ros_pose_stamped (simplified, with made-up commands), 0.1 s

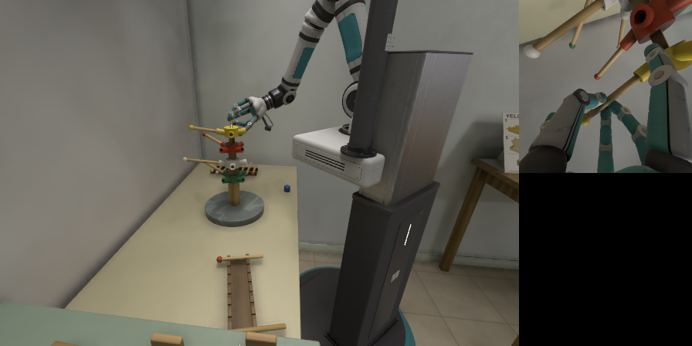R 490 254 357, 28 88 -38, -1 40 92, 6, tips 0 -11 146, 89 -29 145, 7 10 145, -6 9 146, -89 -29 145. Base. Camera -415 747 576, 75 -52 -41, -57 -82 0
pose: {position: {x: 0.4896, y: 0.2538, z: 0.3575}, orientation: {x: 0.075, y: 0.827, z: 0.545, w: 0.120}}
gripper: {position: 0.0064}
thumb: {thumb_x: 0.0000, thumb_y: -0.0107, thumb_z: 0.1457}
index: {index_x: 0.0887, index_y: -0.0287, index_z: 0.1455}
middle: {middle_x: 0.0066, middle_y: 0.0096, middle_z: 0.1453}
ring: {ring_x: -0.0059, ring_y: 0.0095, ring_z: 0.1461}
little: {little_x: -0.0889, little_y: -0.0290, little_z: 0.1446}
base: {forward: 0.0000, left: 0.0000, turn_left: 0.000}

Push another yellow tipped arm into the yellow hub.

pose: {position: {x: 0.4816, y: 0.2586, z: 0.3554}, orientation: {x: 0.075, y: 0.827, z: 0.545, w: 0.120}}
gripper: {position: 0.0206}
thumb: {thumb_x: 0.0000, thumb_y: 0.0187, thumb_z: 0.1224}
index: {index_x: 0.0886, index_y: -0.0288, index_z: 0.1455}
middle: {middle_x: -0.0071, middle_y: -0.0145, middle_z: 0.1254}
ring: {ring_x: 0.0082, ring_y: -0.0183, ring_z: 0.1222}
little: {little_x: -0.0889, little_y: -0.0291, little_z: 0.1446}
base: {forward: -0.0001, left: 0.0001, turn_left: 0.001}
